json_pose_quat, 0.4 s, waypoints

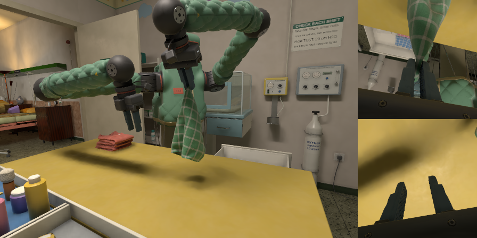R 663 -322 1012, -12 15 -98, 79 62 0, 36. L 744 -136 1159, -40 36 -84, -67 -75 -1, 10. Base. Camera 1330 -298 1143, -97 20 -16, 21 98 -2
{"right": {"position": [0.663, -0.322, 1.012], "rotation": [0.088, -0.435, -0.895, -0.041], "gripper": 0.036}, "left": {"position": [0.744, -0.136, 1.159], "rotation": [0.102, -0.897, 0.342, 0.260], "gripper": 0.010}, "base": [0.000, 0.000, 0.000]}

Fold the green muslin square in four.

{"right": {"position": [0.664, -0.325, 1.008], "rotation": [0.085, -0.435, -0.895, -0.042]}, "left": {"position": [0.746, -0.146, 1.135], "rotation": [0.078, -0.922, 0.285, 0.252], "gripper": 0.006}}
